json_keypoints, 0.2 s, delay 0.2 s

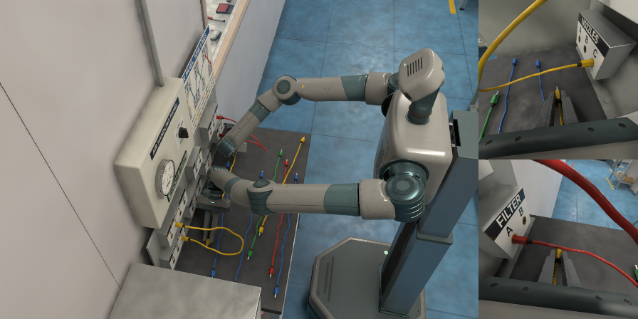R 715 -306 18, 2 -71 -71, -100 -3 0, 16. L 713 213 20, 2 71 -71, 100 -2 0, 16. Base. Camera 325 1038 1515, 18 -63 -75, -97 -23 -4
{"right": {"points": [712.2, -221.3, 103.1, 732.7, -305.5, 18.2, 697.0, -306.7, 18.2]}, "left": {"points": [711.2, 128.5, 104.3, 730.9, 213.0, 19.6, 695.3, 213.8, 19.5]}, "base": [0.0, 0.0, 0.000]}

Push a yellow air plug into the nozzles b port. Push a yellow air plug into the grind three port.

{"right": {"points": [711.5, -220.6, 119.5, 724.3, -305.0, 34.7, 704.3, -305.7, 34.6]}, "left": {"points": [710.2, 127.9, 120.6, 722.0, 212.6, 35.8, 702.0, 213.0, 35.8]}, "base": [0.0, 0.0, -0.001]}
